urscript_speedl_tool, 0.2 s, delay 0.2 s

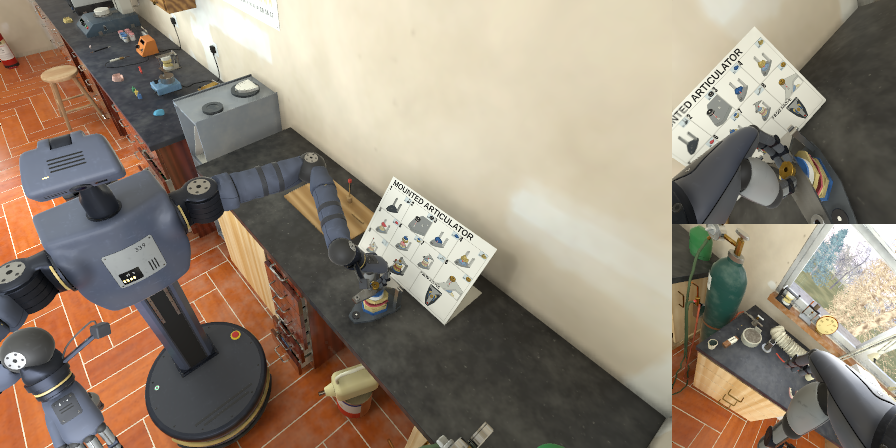R -442 804 222, 0 100 0, 64 0 -77, 96, tips 15 -12 123, 21 106 124, 4 106 125, -13 107 122, -28 104 102. L 110 990 681, 0 100 0, -92 0 -40, 17, tips 16 -31 123, 23 -63 125, 7 -64 124, -10 -43 56, -22 -41 51. Base. Camera 1973, -1 73 69, 100 1 0

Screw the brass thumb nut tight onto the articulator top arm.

speedl(in_tool([0.000, 0.000, 0.000, 0.00, 0.00, 0.00]), a=5) # right
rq_move(0) # right
set_thumb([0.000, 0.000, 0.000]) # right
set_index([0.000, 0.000, 0.000]) # right
set_middle([0.000, 0.000, 0.000]) # right
set_ring([0.000, 0.000, 0.000]) # right
set_little([0.000, 0.000, 0.000]) # right
speedl(in_tool([-0.005, 0.002, 0.000, 0.02, -0.01, 1.80]), a=5) # left
rq_move(248) # left
set_thumb([0.000, 0.000, 0.000]) # left
set_index([0.000, 0.000, 0.000]) # left
set_middle([0.000, 0.000, 0.000]) # left
set_ring([0.000, 0.000, 0.000]) # left
set_little([0.000, 0.000, 0.000]) # left
set_base([0.000, 0.000, 0.00])
